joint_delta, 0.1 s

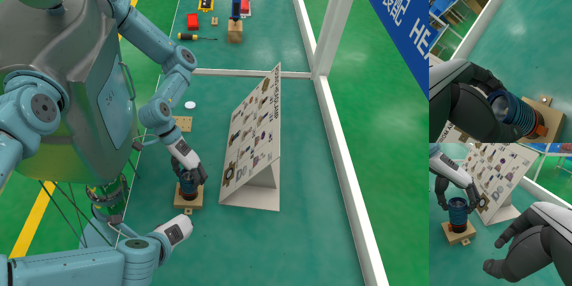R joints 29 97 -58 120 133 -32 -37, 301 -308 183, -27 40 -88, 83 56 0, 12, tips 16 28 124, 15 66 125, 6 43 74. L joints 51 5 -89 110 13 -87 68, 321 -103 110, 1 0 -100, -87 50 -1, 49, tips 16 -15 125, 24 -78 126, 6 -79 126. Torso joints 380. Base. Camera 414 -670 904, -2 67 -75, 100 4 1

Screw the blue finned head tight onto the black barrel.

R501501500500501499500499t500500500i500500500m500501500 L582565474500660716274484t500487498i500507499m500507498
